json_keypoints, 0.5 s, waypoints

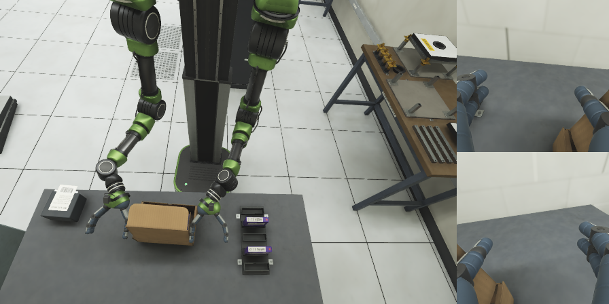R 674 -285 1047, 97 -6 -24, -6 -100 0, 111, tips 0 -62 146, 12 66 146, -12 66 146. L 669 83 1045, 97 8 -24, 8 -100 0, 113, tips 0 64 146, 12 -65 147, -12 -66 147. Base. Camera 808 79 1930, -51 6 -86, -5 99 10
{"right": {"points": [557.7, -277.6, 1075.7, 677.9, -219.3, 1046.4, 670.0, -350.2, 1047.0], "thumb": [0.0, -62.5, 146.3], "index": [11.5, 66.0, 146.4], "middle": [-11.5, 65.7, 146.3]}, "left": {"points": [553.5, 74.1, 1073.8, 674.7, 17.3, 1044.4, 664.2, 149.5, 1044.8], "thumb": [0.0, 64.2, 145.7], "index": [11.5, -65.4, 146.7], "middle": [-11.5, -65.6, 146.7]}, "base": [0.0, 0.0, 0.000]}

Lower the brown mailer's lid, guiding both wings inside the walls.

{"right": {"points": [546.2, -275.2, 1071.0, 666.6, -212.4, 1041.7, 658.1, -352.4, 1042.2], "thumb": [0.0, -71.3, 143.8], "index": [11.5, 65.6, 146.5], "middle": [-11.5, 65.8, 146.0]}, "left": {"points": [543.2, 72.3, 1070.4, 664.9, 13.6, 1041.1, 653.5, 150.6, 1041.6], "thumb": [0.0, 69.7, 144.8], "index": [11.5, -66.1, 147.2], "middle": [-11.5, -65.3, 146.8]}, "base": [0.0, -0.1, 0.000]}
